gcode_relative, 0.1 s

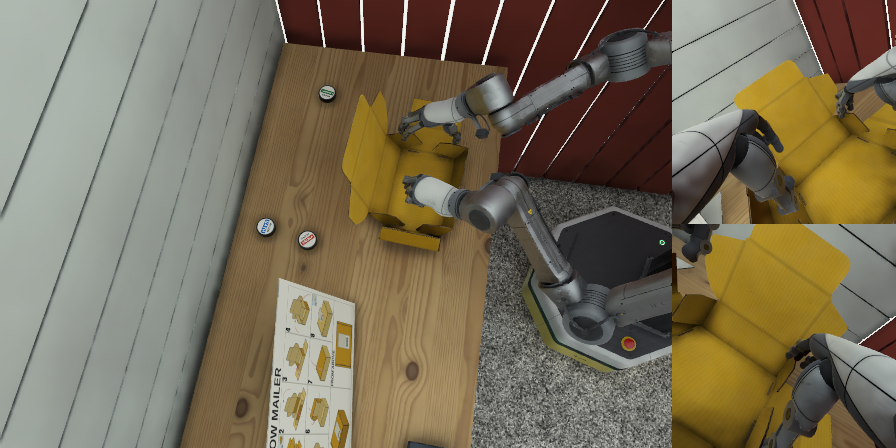R 735 87 90, 2 9 -100, 96 27 5, 104, tips 8 -14 130, 25 119 130, 6 126 127, -12 119 129. L 685 275 169, 23 -11 -97, -97 3 -24, 24, tips 15 -23 122, 17 -79 124, 7 -47 80, -11 -44 71. Base. Camera 570 771 1388, 21 -27 -94, -89 -44 -7

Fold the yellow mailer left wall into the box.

T1 G91 G1 X-0.2 Y0.1 Z-0.5
T2 G91 G1 X0.0 Y0.0 Z0.0 A0.0 B0.0 C0.0 S23.9
